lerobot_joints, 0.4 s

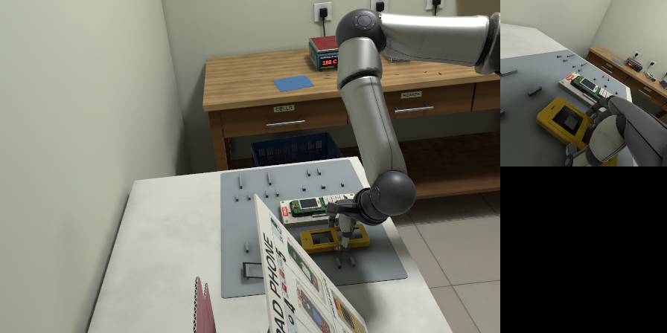R joints 103 28 43 117 70 89 18, 422 -168 835, 35 -6 -93, -18 -98 0, 33, tips 12 8 95, 12 70 93, 6 37 56, -8 34 51. Torso joints 779. Base. Camera 696 491 1418, -16 -85 -50, -97 24 -9
{"j1.pos": 103.2, "j2.pos": 28.5, "j3.pos": 43.5, "j4.pos": 116.6, "j5.pos": 70.0, "j6.pos": 89.3, "j7.pos": 18.4, "grip.pos": 41, "thumb_x.pos": 12.5, "thumb_y.pos": 8.0, "thumb_z.pos": 94.6, "index_x.pos": 12.5, "index_y.pos": 70.1, "index_z.pos": 93.5, "middle_x.pos": 5.8, "middle_y.pos": 37.0, "middle_z.pos": 55.9, "ring_x.pos": -8.0, "ring_y.pos": 33.8, "ring_z.pos": 50.6, "t1.pos": 778.9, "forward.pos": 0.0, "left.pos": 0.0, "turn_left.pos": 0.0}

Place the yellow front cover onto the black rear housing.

{"j1.pos": 104.5, "j2.pos": 29.0, "j3.pos": 43.9, "j4.pos": 117.5, "j5.pos": 70.7, "j6.pos": 89.8, "j7.pos": 18.0, "grip.pos": 23, "thumb_x.pos": 13.5, "thumb_y.pos": 13.0, "thumb_z.pos": 93.6, "index_x.pos": 13.3, "index_y.pos": 64.1, "index_z.pos": 92.5, "middle_x.pos": 5.8, "middle_y.pos": 38.0, "middle_z.pos": 52.9, "ring_x.pos": -8.0, "ring_y.pos": 34.8, "ring_z.pos": 47.7, "t1.pos": 778.8, "forward.pos": -0.1, "left.pos": 0.1, "turn_left.pos": 0.0}
